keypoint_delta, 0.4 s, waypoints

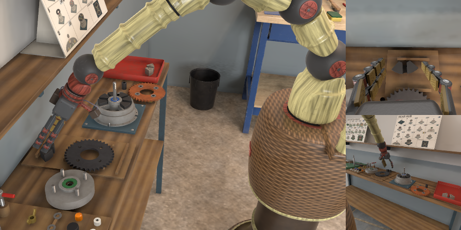R -340 717 962, -51 86 4, 8 0 100, 87. Base. Camera 800, 3 54 84, 100 -6 0

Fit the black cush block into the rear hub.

R499542506504500494496500495 B500500500
